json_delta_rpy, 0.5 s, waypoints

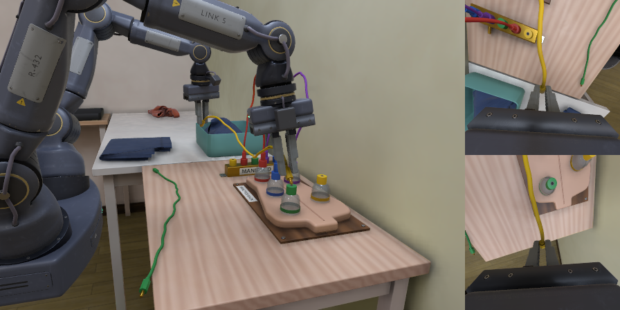R 552 -279 176, 16 -12 -98, 97 -14 17, 11. L 496 278 176, 4 10 -99, -96 -26 -6, 11. Base. Camera 291 -810 363, 27 93 -27, 96 -27 1

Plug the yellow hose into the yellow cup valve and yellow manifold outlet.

{"right": {"position": {"x": 70.0, "y": 43.0, "z": 23.2}, "rotation": {"roll": 20.1, "pitch": -2.6, "yaw": -8.8}, "grip": 0.00}, "left": {"position": {"x": 35.9, "y": -26.7, "z": 16.3}, "rotation": {"roll": -19.2, "pitch": -5.0, "yaw": 3.8}, "grip": 0.00}, "base": {"forward": 0.0, "left": 0.2, "turn_left": 0.0}}
